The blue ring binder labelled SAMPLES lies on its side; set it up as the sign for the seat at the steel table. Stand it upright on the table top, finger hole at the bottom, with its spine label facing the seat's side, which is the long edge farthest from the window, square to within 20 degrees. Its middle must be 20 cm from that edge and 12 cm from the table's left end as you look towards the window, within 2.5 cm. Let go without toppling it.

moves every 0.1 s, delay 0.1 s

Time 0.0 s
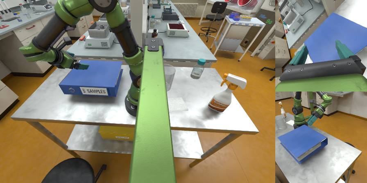C546 R421583390521561576580533451094e476509353

hold
R500500498499499502500
R499501494498498505500
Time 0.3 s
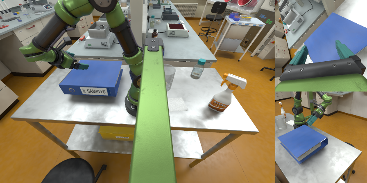C546 R421583390521561576580534451094e476509353

R499502487497495511500
R498504479496493517500
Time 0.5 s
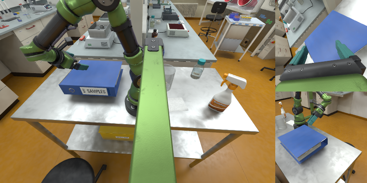C546 R421583389516564575580537452094e478508353

R498507470495492522500
R499510462495492526500
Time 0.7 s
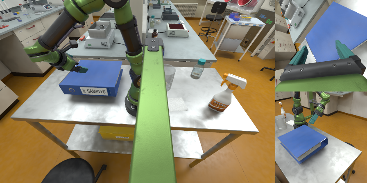C546 R420584384502567574576547455094e483506354

R500514457497494528500
R501518454500497528500
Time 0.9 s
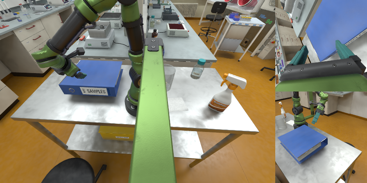C546 R420586375485568571568560458094e490505355

R502523457505502527500
R504528462509507525500
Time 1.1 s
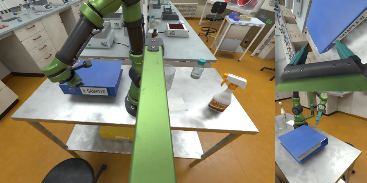C546 R421590365470563572555573460094e492505354

R505532471513511523500
R505533481516513521500
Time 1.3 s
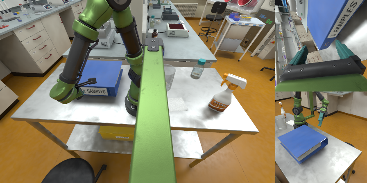C546 R422597358465551579539584463094e484507347

R504532489518513518500
R504530496518513515500
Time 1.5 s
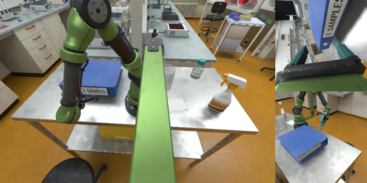C546 R423604354466535588522593472094e471514335

R504526500516511512500
R503522503513509509500
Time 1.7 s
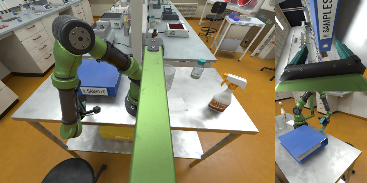C546 R424610354472519594510598483094e462525324

R502517503510507506500
R502513503506504504500
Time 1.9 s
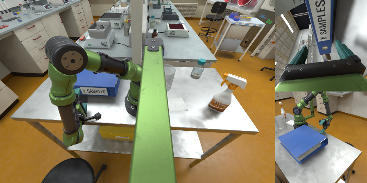C546 R424614354477509597503600492094e456534317

R501508502503502502500
hold
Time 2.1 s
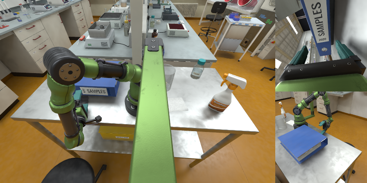C546 R425617355479505598500600495094e454539314

hold
R500500501
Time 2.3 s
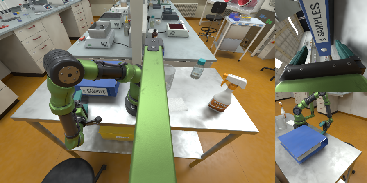C546 R424617355480504598500600496094e453540313

R501501508
R501502517
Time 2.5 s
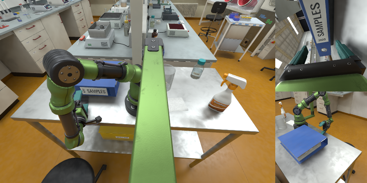C546 R425617355480504598500600496094e453540313

R502504526
R503506531
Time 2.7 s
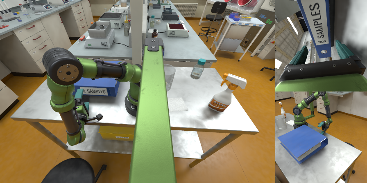C546 R425618360480504598500600496094e452540315

R503504532
R502502530
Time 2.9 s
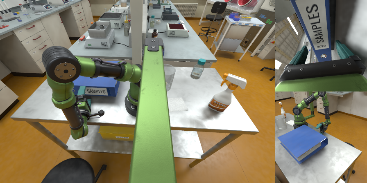C546 R425619367480504598500600496094e450540317

R502500527
R501500524
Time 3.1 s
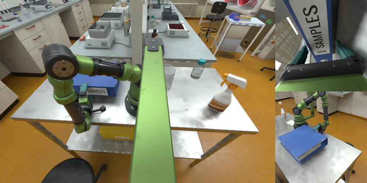C546 R426619373480504598500600496094e448540320

R501500518
R501500511
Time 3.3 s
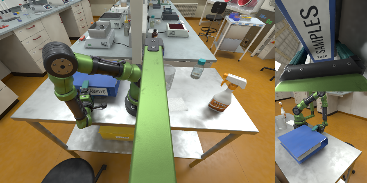C546 R426619378480504598500600496094e447540322

R501500505
R500500502
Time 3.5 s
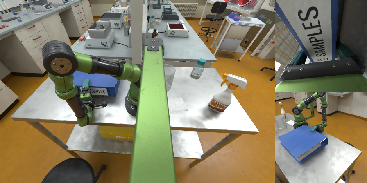C546 R426619380480504598500600496094e447539323

hold
R500500500500500500460
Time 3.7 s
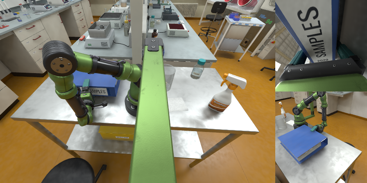C546 R426619380480504598500600496094e446539323

R500500500500500500460
R500500500500500500460
hold
